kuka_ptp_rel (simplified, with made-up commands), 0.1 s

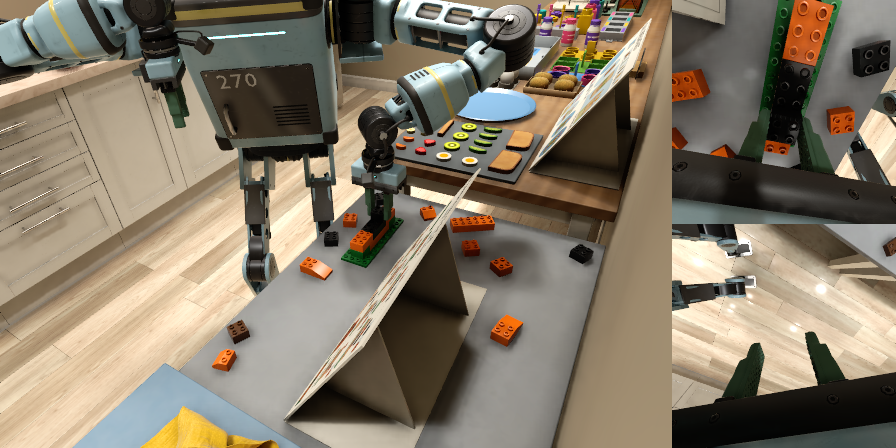R joints 120 36 -75 133 -73 100 -1, 320 -122 321, 0 0 -100, 99 17 0, 48. L joints 110 63 -121 134 63 -67 48, 314 270 61, 0 0 -100, -50 -86 0, 31. Torso joints 433. Base. Camera 1180 239 652, -81 -7 -58, -3 100 -8

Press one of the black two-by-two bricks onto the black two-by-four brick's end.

L: GRIP(0.0)
